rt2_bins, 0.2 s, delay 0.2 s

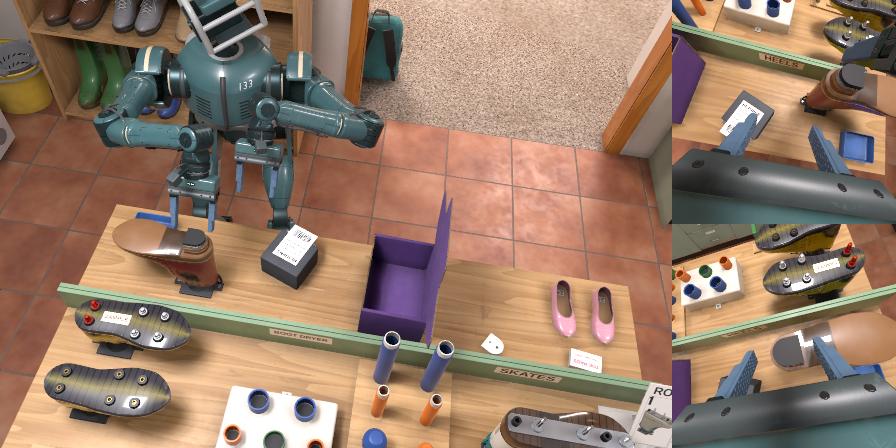R 598 -27 284, 53 -9 -84, -18 -98 -1, 78. L 489 114 282, 53 -9 -84, -17 -99 0, 72. Base. Camera 1430 243 1456, -58 5 -81, 1 100 5

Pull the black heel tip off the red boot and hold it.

0 130 128 117 128 128 129 102 128 128 128 128 128 128 88 128 128 128
